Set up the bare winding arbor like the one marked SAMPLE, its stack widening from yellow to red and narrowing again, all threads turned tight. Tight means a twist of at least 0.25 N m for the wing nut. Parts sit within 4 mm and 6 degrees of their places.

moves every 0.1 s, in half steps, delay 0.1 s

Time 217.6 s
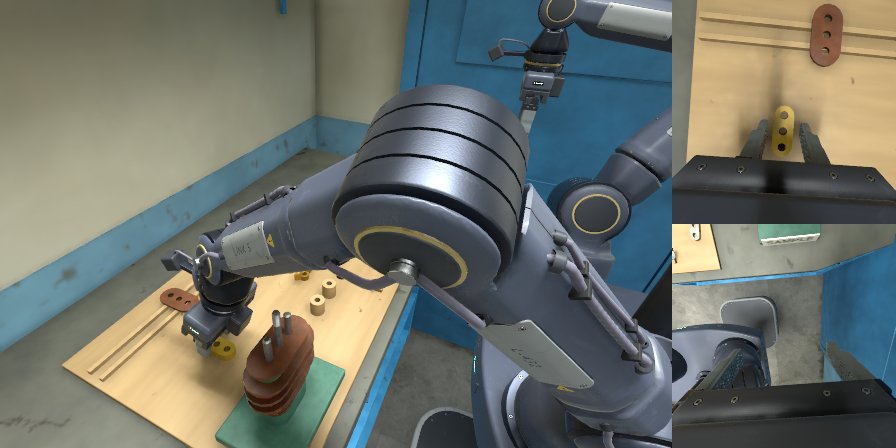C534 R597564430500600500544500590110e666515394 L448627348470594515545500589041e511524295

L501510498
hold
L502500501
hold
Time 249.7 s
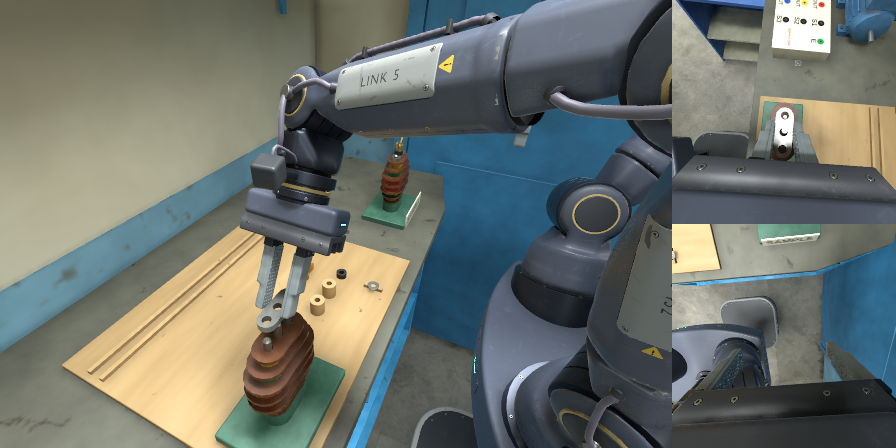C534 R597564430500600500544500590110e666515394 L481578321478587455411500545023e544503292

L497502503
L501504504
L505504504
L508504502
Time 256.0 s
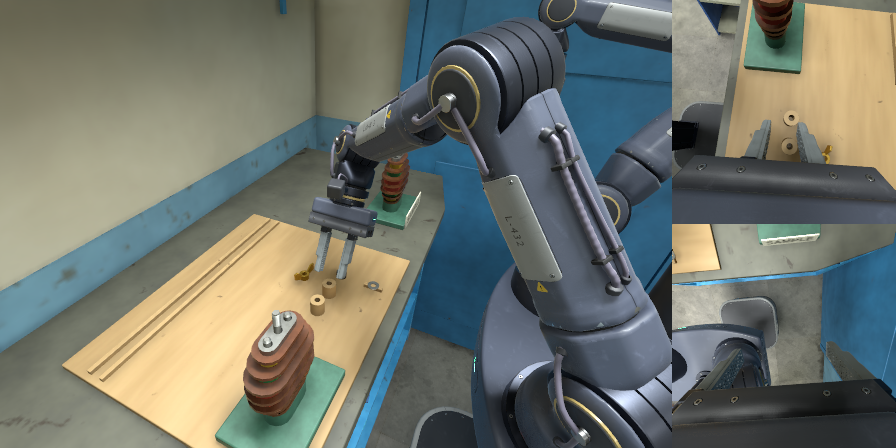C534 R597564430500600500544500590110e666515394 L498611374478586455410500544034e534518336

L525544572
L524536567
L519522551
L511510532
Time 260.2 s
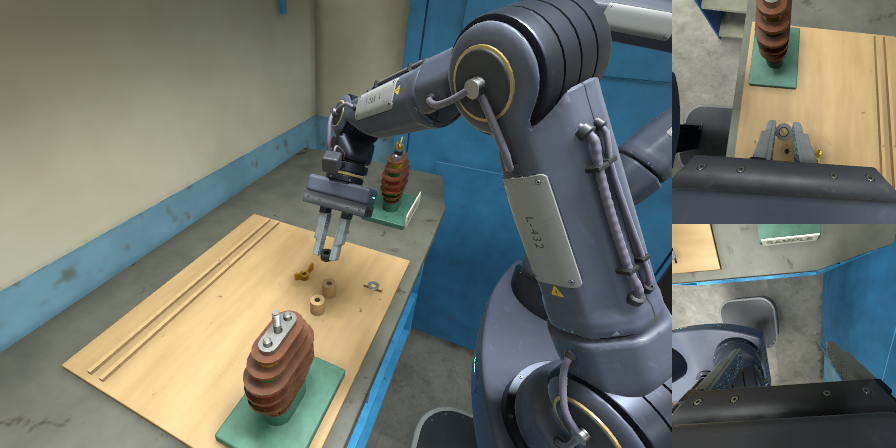C534 R597564430500600500544500590110e666515394 L494594366477587456411500545021e536512328

L477438427
L476438422
L476444418
L474452418
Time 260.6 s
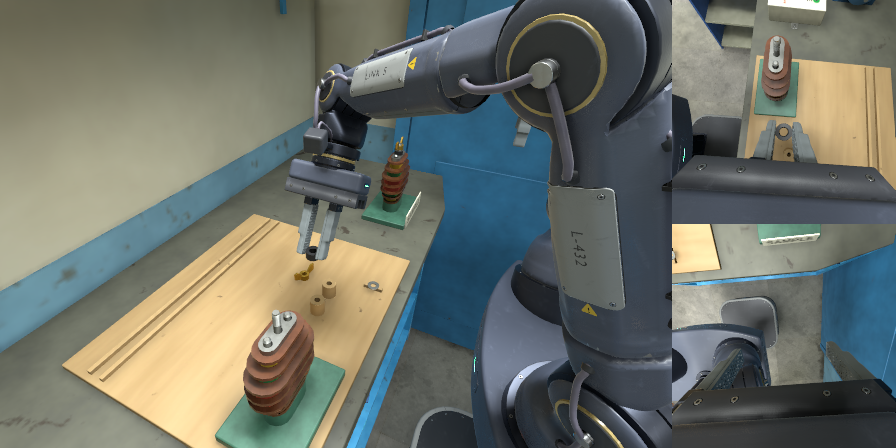C534 R597564430500600500544500590110e666515394 L489581350477587456411500545021e538506312

L472462415
L471472413
L473492413
L476508422
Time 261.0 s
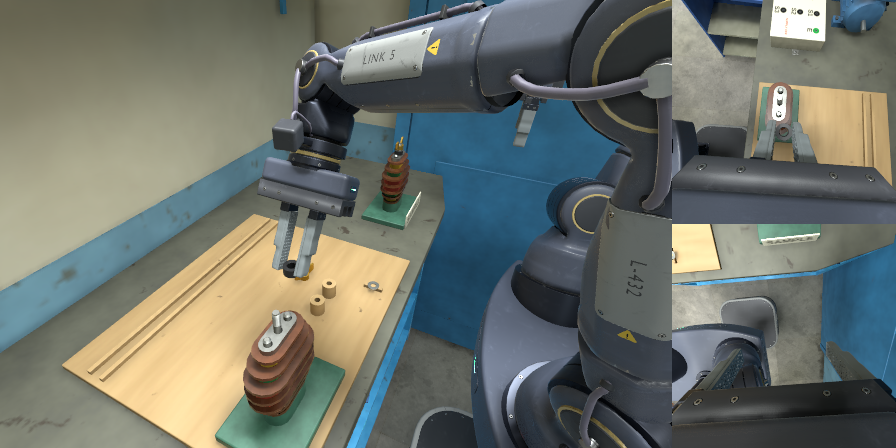C534 R597564430500600500544500590110e666515394 L483574331478587456411500545021e542504298

L484516446
L490514468
L496508486
hold
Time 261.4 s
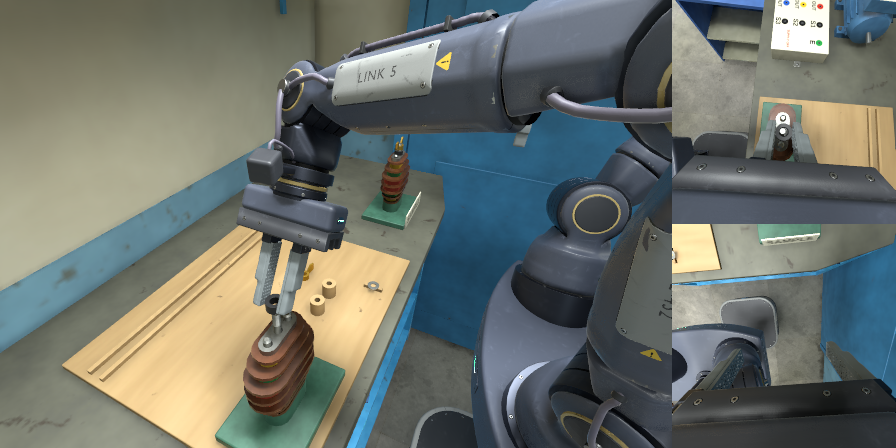C534 R597564430500600500544500590110e666515394 L480577321478587455411500545021e543503292

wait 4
L502500501
hold
hold
hold
L503502497
hold
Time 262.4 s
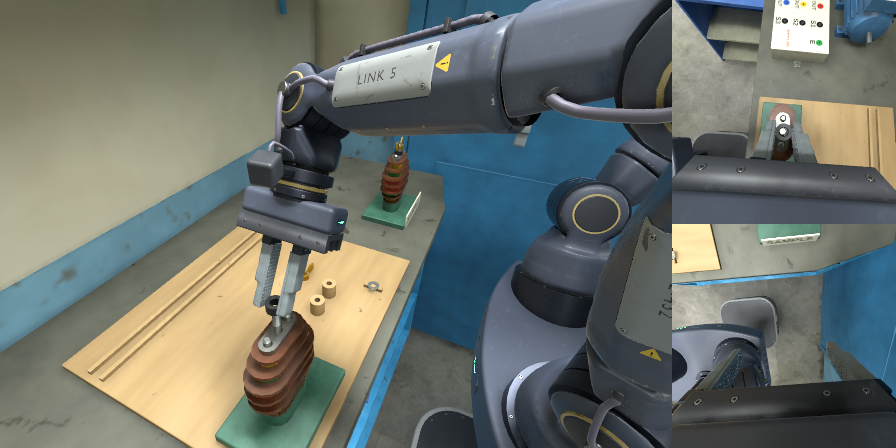C534 R597564430500600500544500590110e666515394 L480577321478587455411500545021e543503292

L501504496
L501510498
L501520498
L502526499
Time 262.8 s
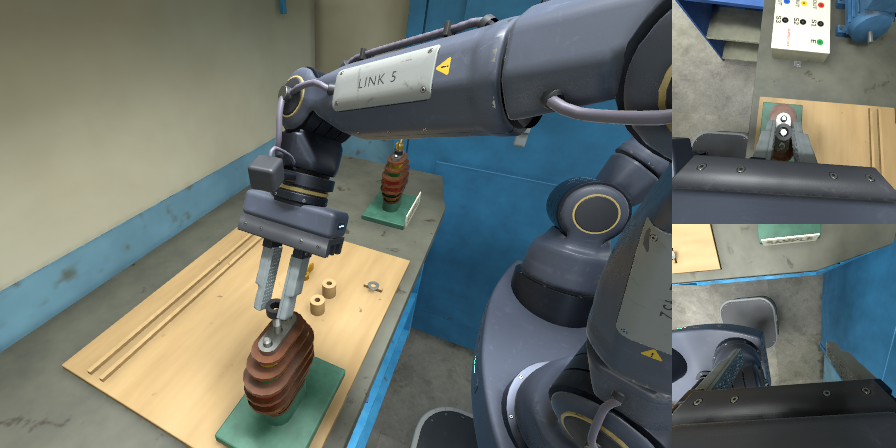C534 R597564430500600500544500590110e666515394 L480579321477587455411500545021e543503292

L502532499
L501530498500500500514
L501520498
L501508498
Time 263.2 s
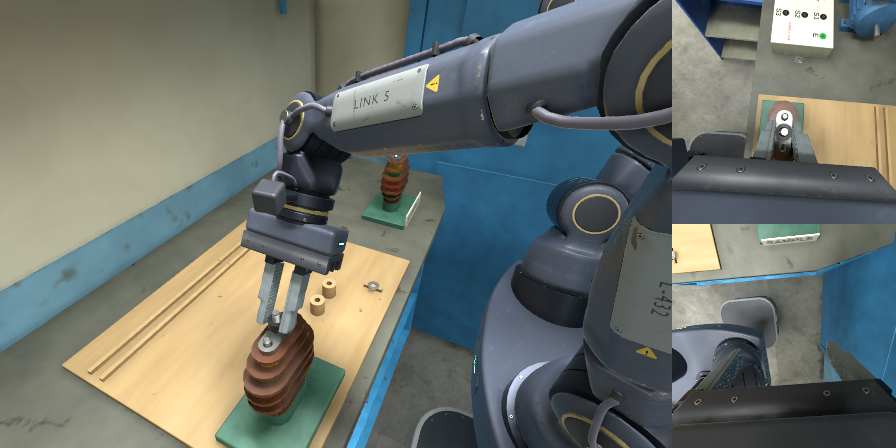C534 R597564430500600500544500590110e666515394 L480585321478587455411500545021e542504293

hold
hold
hold
hold
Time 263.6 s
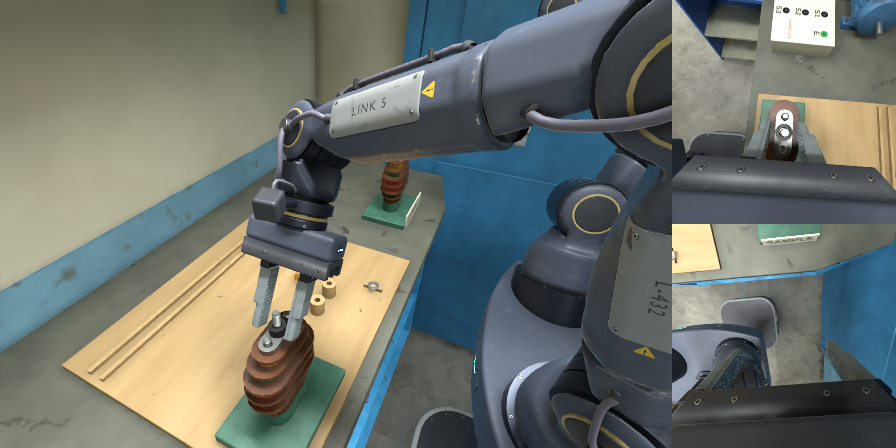C534 R597564430500600500544500590110e666515394 L480586321478587455411500545035e541504294

hold
L507490512500502500500
L517484528500506500500
L533488553500514500500
L546500571500522500500
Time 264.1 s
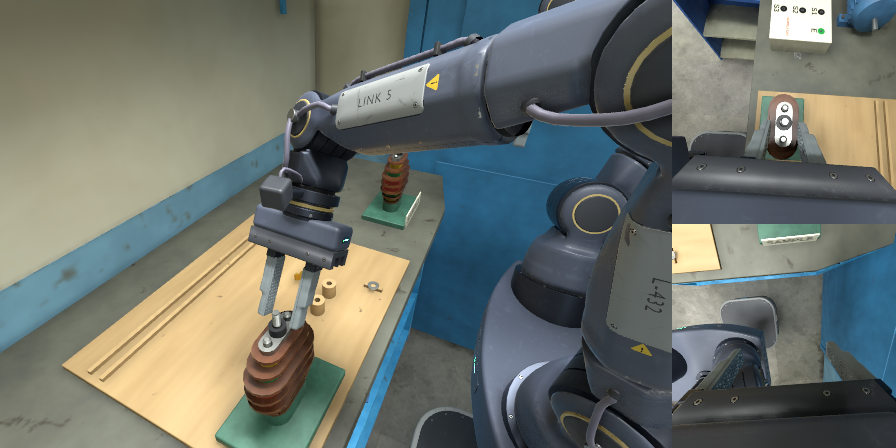C534 R597564430500600500544500590110e666515394 L482584325476587456412500548035e542504294

L551514583500526500500
L552528581500526500500e504498543
L552538579500526500500
L552542579501528498500
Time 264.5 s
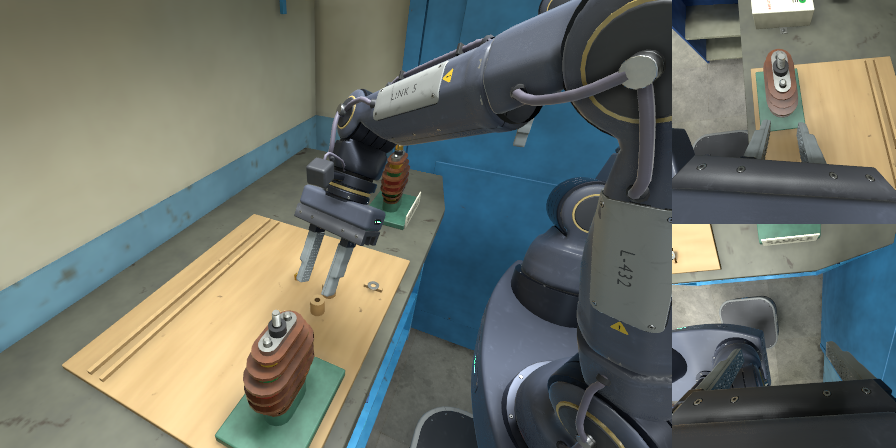C534 R597564430500600500544500590110e666515394 L493588343468586461423500563035e543503301

L551546575502526499500
L550548573502526501500
L551552575500528500500
L548552572500526500500
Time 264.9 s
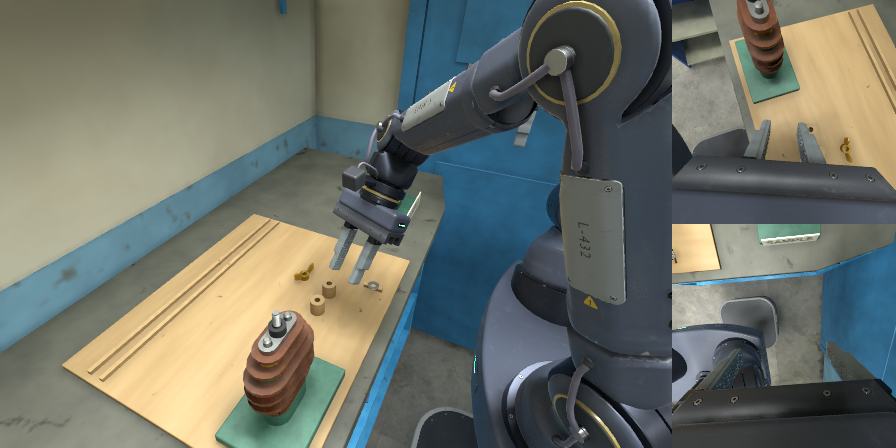C534 R597564430500600500544500590110e666515394 L504598359461586468437500578035e542505313

L546556571502526499500
L545558569502528499500
L544560565500528500500
L540556555500526500500
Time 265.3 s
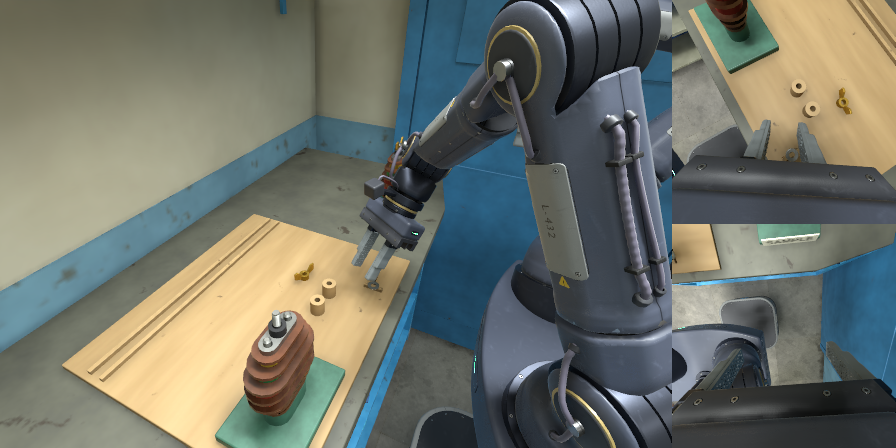C534 R597564430500600500544500590110e666515394 L513611375456587476454500589035e542509327

L528542541502524501500
L516524523502520499500
L508512509
hold
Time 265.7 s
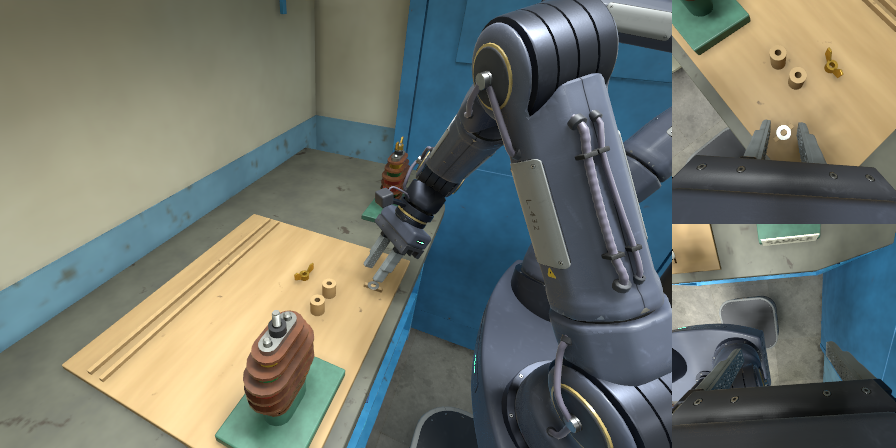C534 R597564430500600500544500590110e666515394 L519619383453587484468500595035e543513337

hold
L501498498
hold
hold
L499498496
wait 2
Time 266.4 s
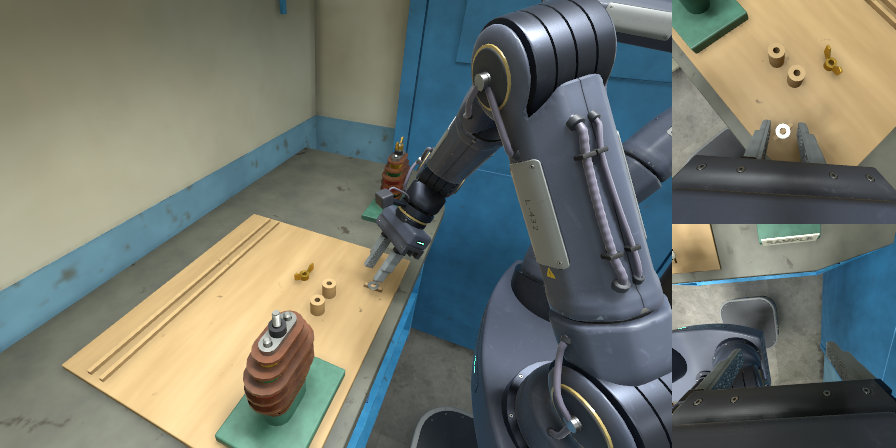C534 R597564430500600500544500590110e666515394 L519619383453587484468500595035e543513337

hold
L499508498
L499520498499502502500
L499528498
L501530498
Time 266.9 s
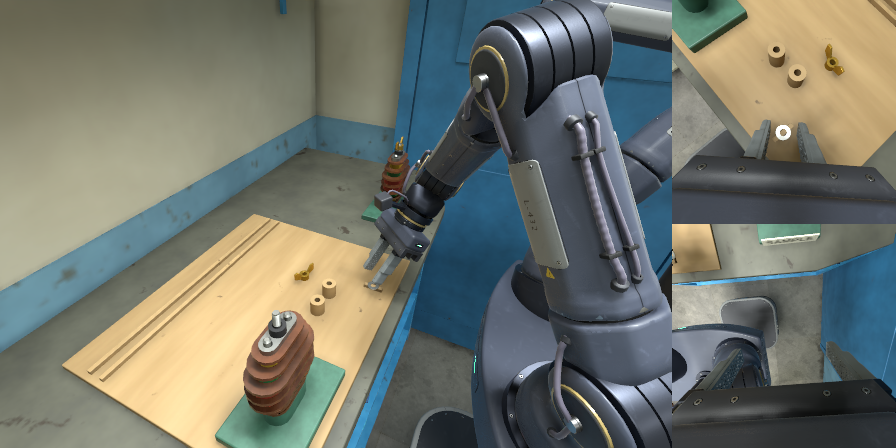C534 R597564430500600500544500590110e666515394 L518621383452587484469500595035e543514338

L501524498
L501518498501500498478
L501512498
L501506498502500501500
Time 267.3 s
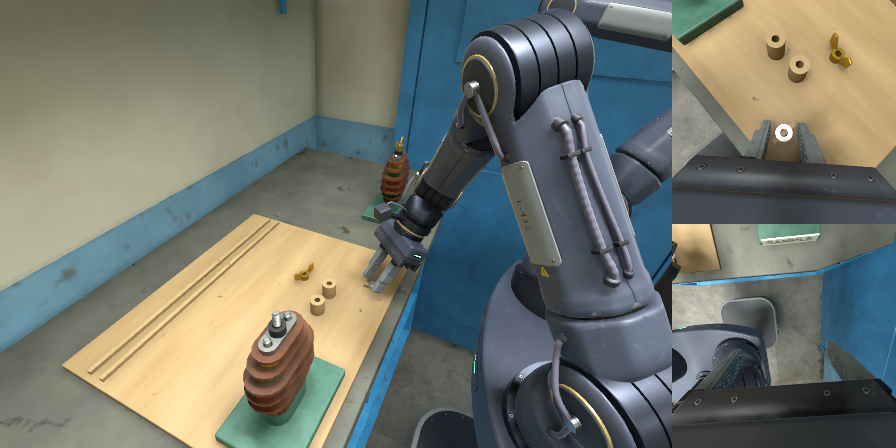C534 R597564430500600500544500590110e666515394 L518627383453587484469501595035e543516341

hold
hold
hold
hold
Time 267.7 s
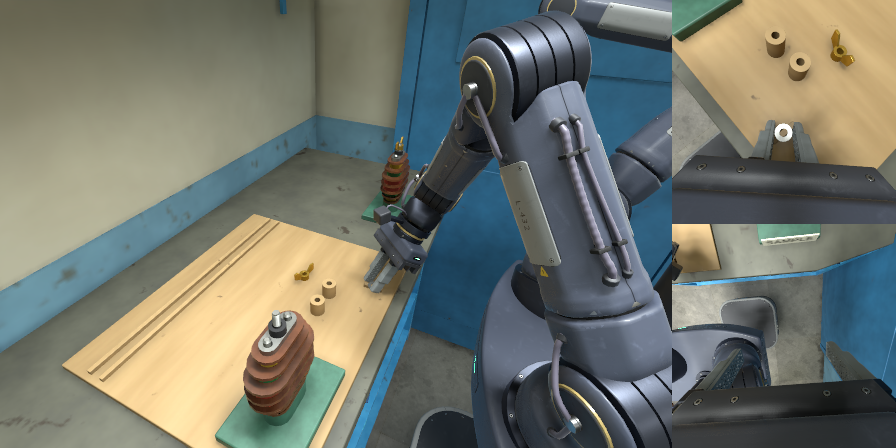C534 R597564430500600500544500590110e666515394 L519627383452587485469500595023e543517342

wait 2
L499486498500498500500
L496472493500494500500
L488454478500488500500
L479440465500482500500
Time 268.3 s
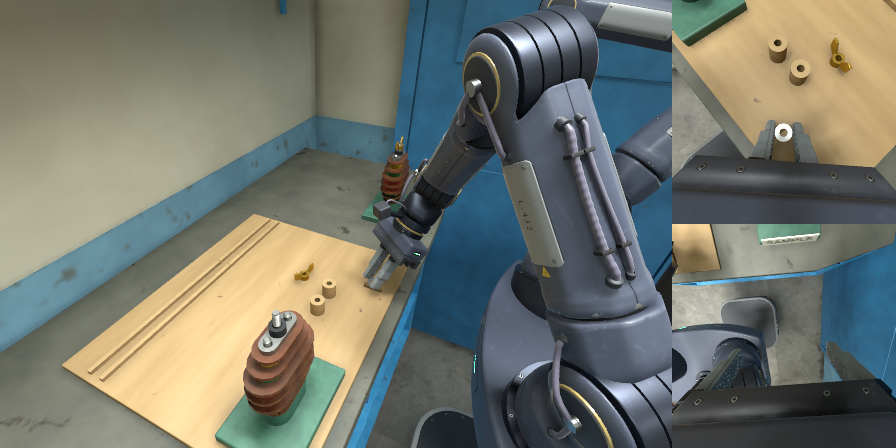C534 R597564430500600500544500590110e666515394 L518624382453587483466500594023e543516340

L474430453500478500500
L469424447500478500500
L466426444500478500500
L465426442500478500500
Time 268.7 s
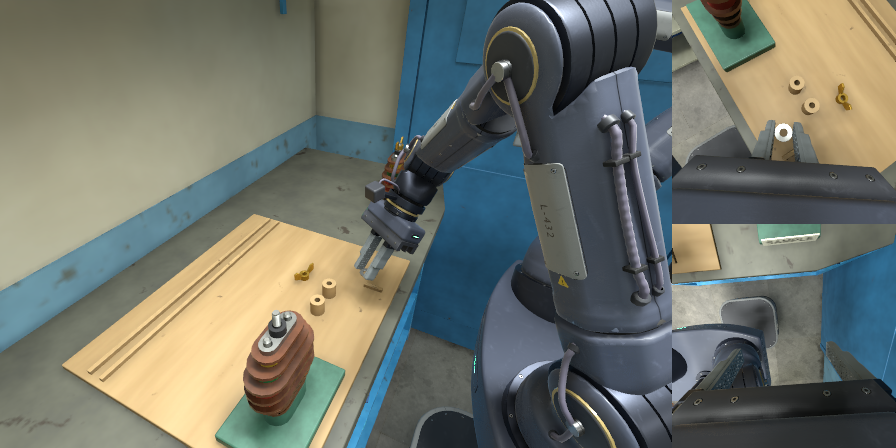C534 R597564430500600500544500590110e666515394 L512609373456587477452500588023e542509328

L465430440498478499500
L463432440498478501500
L464434438499478502500
L462434435500480500500
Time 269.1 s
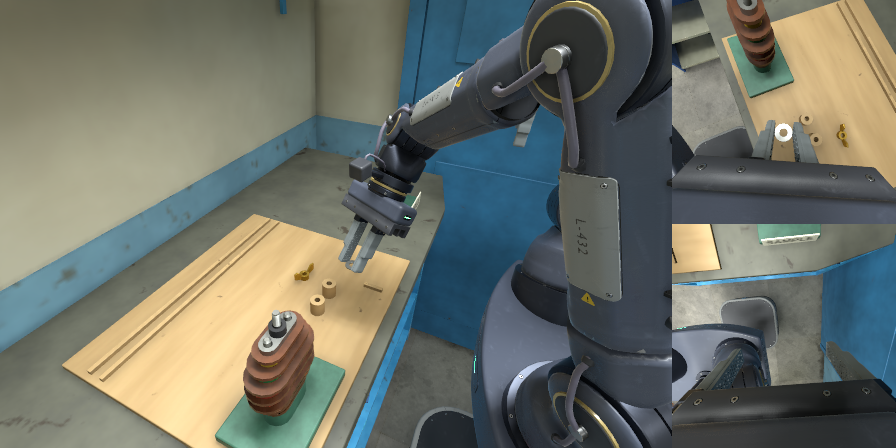C534 R597564430500600500544500590110e666515394 L504594360460587469439500579023e543505313

L461440435500480500500
L459444434500478500500
L456448429498478499500
L456452427498480501500
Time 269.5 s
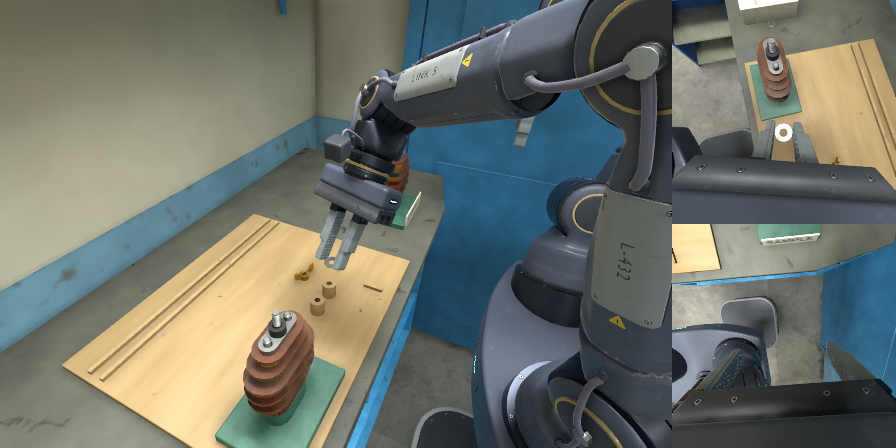C534 R597564430500600500544500590110e666515394 L496581346466587464427500569023e544503301

L452462422499478502500
L452474420500478500500
L454494427500480500500
L462510437499480502500
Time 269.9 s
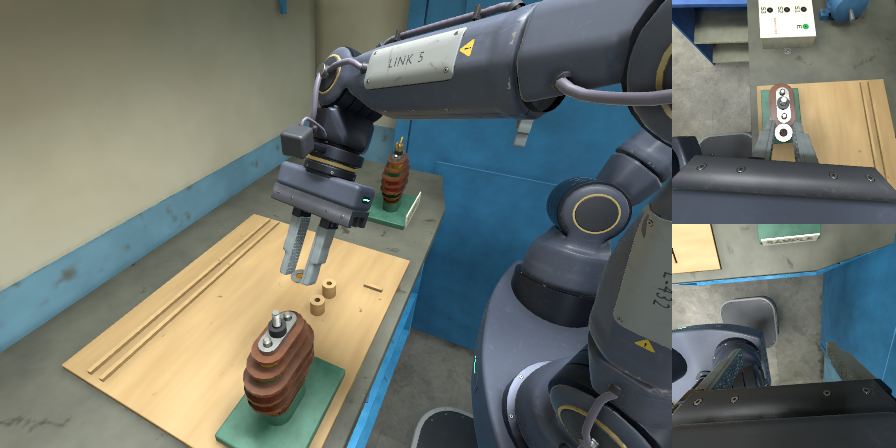C534 R597564430500600500544500590110e666515394 L486574330472587459417500556023e545502293

L473516455499482502500
L484516470500484500500
L494510486
hold
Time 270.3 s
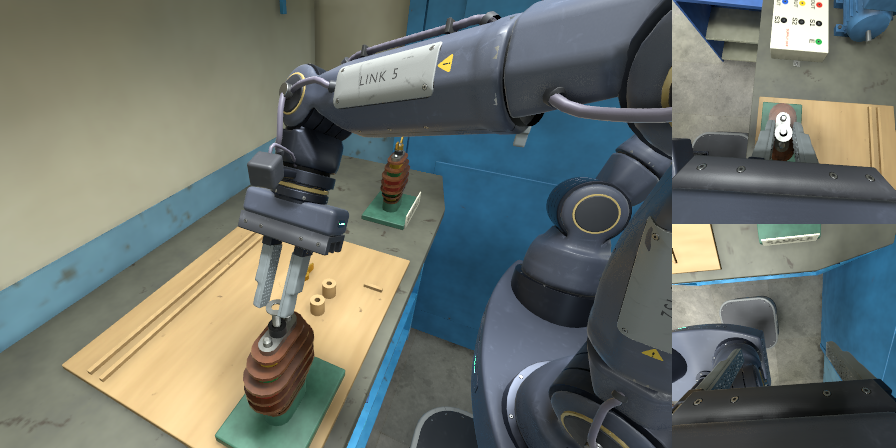C534 R597564430500600500544500590110e666515394 L480578321478587456411500545023e544503292

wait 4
L500500500
hold
hold
hold
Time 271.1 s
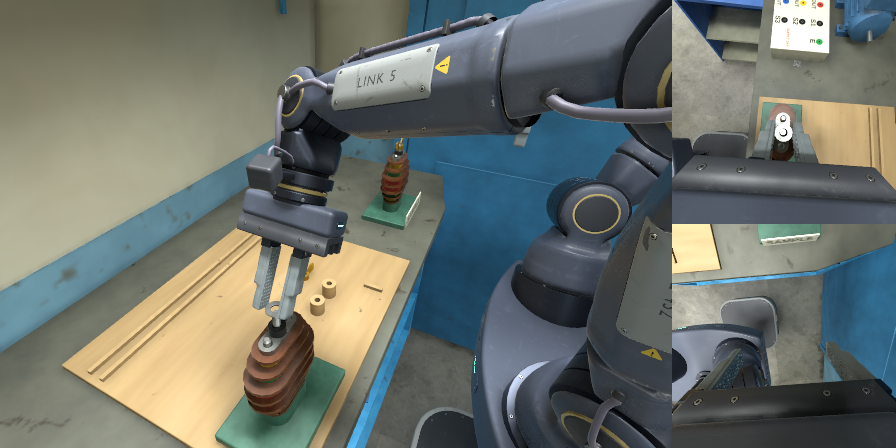C534 R597564430500600500544500590110e666515394 L480578321477587456411500545023e543503292

L502500499
L502504499
L502506499
L501508498
hold
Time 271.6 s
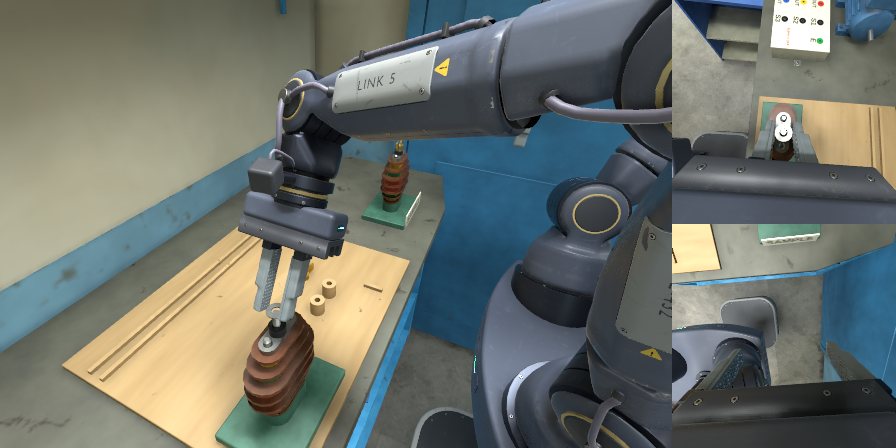C534 R597564430500600500544500590110e666515394 L480579321477587456411500545023e543503292

hold
hold
L502514499
L502528499499500502514
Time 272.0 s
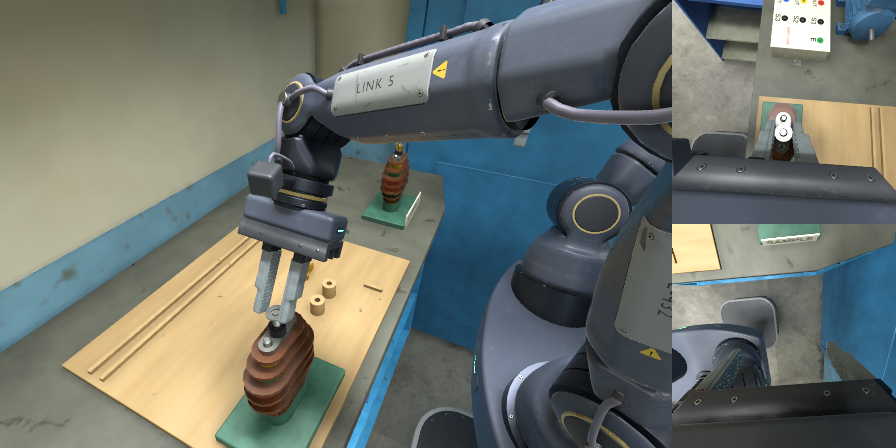C534 R597564430500600500544500590110e666515394 L480580321477587456411500545023e543503292

L500524500
L500510500
hold
hold
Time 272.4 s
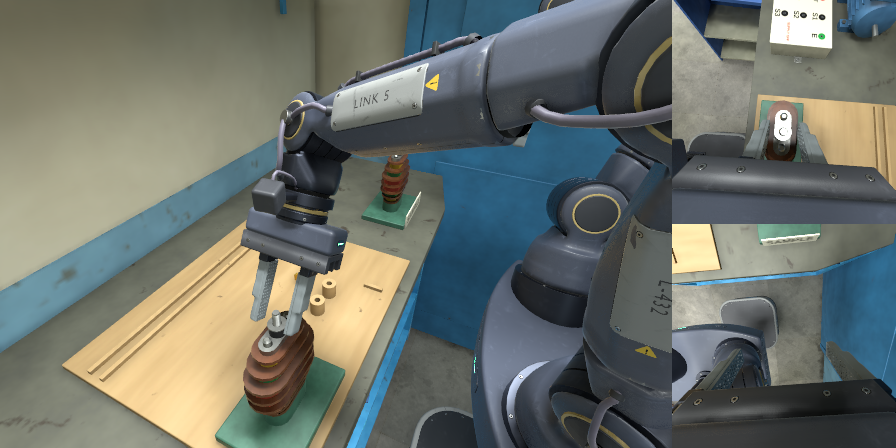C534 R597564430500600500544500590110e666515394 L480584321477586455411500545037e542504293

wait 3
L508492509501498498500
L512486522502494499500
L515492544507484498500
L515502563512472495508
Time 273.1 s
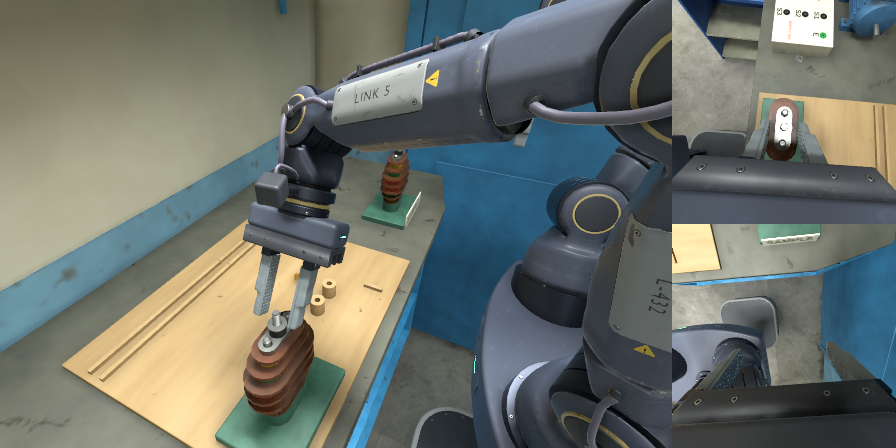C534 R597564430500600500544500590110e666515394 L481582323478587455410500544037e542503294

L513516572514466496500
L508528573514464496515
L505536570514464496500
L503540568515466498523e476520555
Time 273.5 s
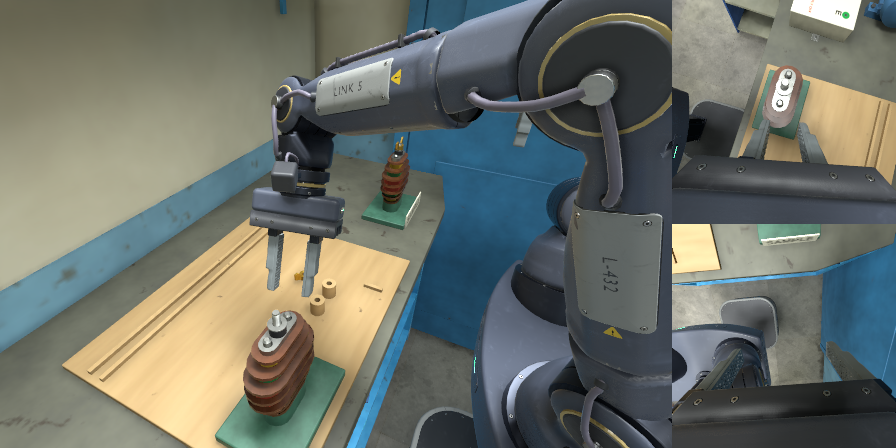C534 R597564430500600500544500590110e666515394 L484585338491591460402500522037e536506305

L503540563515466500500
L503540563515466500505
L500542565516466501500
L500542565516466502500
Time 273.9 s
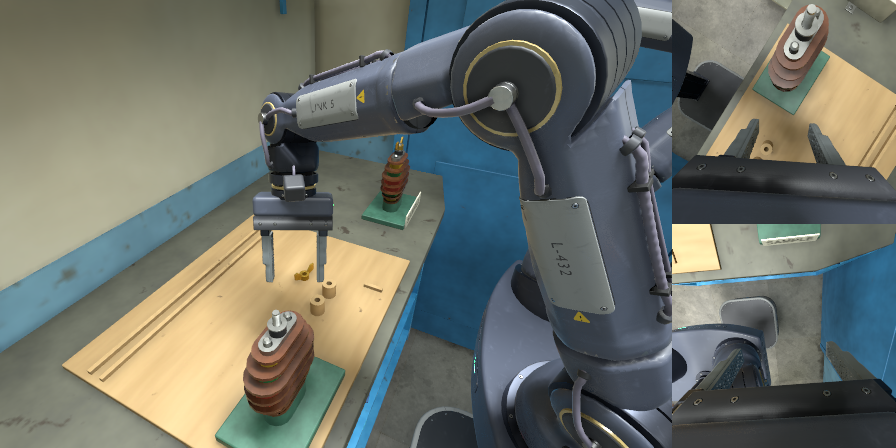C534 R597564430500600500544500590110e666515394 L484594352501595468400500496065e531511316

L503542563516464502500
L502544565515464504500
L500542565515466504500
L500542565515466506500
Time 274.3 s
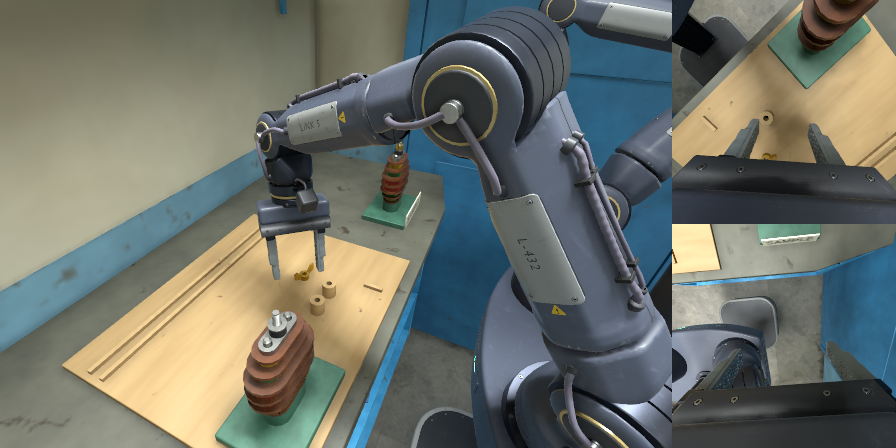C534 R597564430500600500544500590110e666515394 L484604367506598480405500470065e527516324

L501542563513466506500
L503540563513466506500
L502538565514466508500
L501534561514466510500
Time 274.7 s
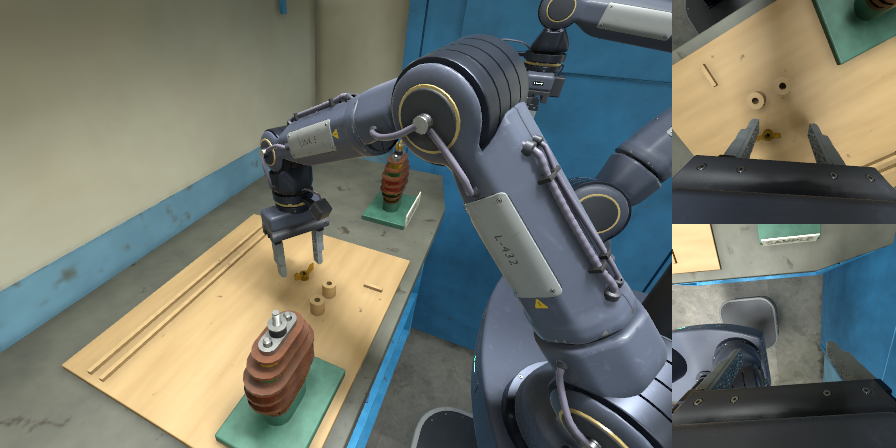C534 R597564430500600500544500590110e666515394 L484613381506599491416500446065e525521332

L503526547512470510500
L502516530509476507500
L502506513505486504500
hold
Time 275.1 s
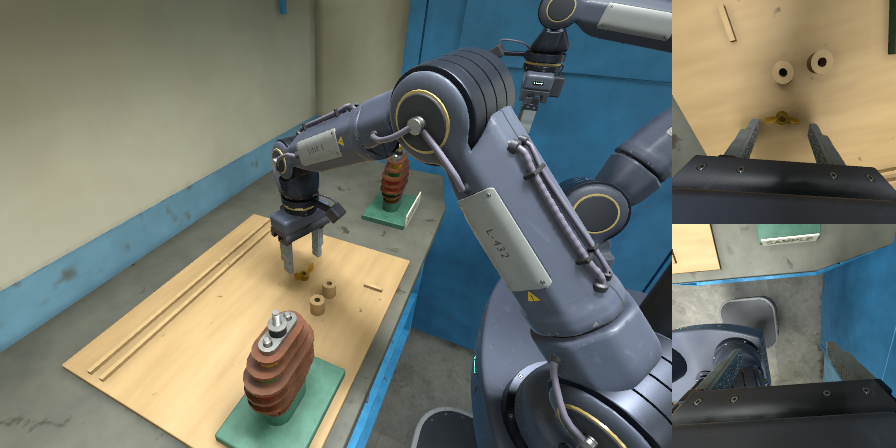C534 R597564430500600500544500590110e666515394 L484619392501600499429500429065e526524337

hold
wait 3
L501498496
hold
hold
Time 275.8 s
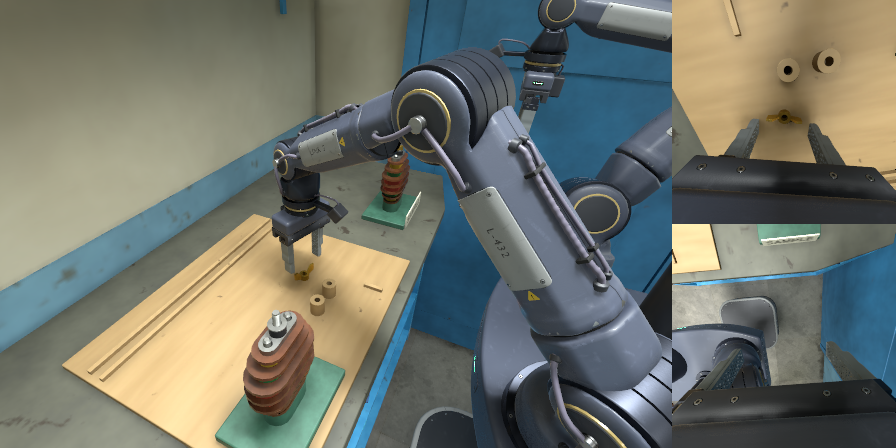C534 R597564430500600500544500590110e666515394 L484619392500600500431500428065e526524337

hold
L501508496
L501518496
L501528496
L501530498
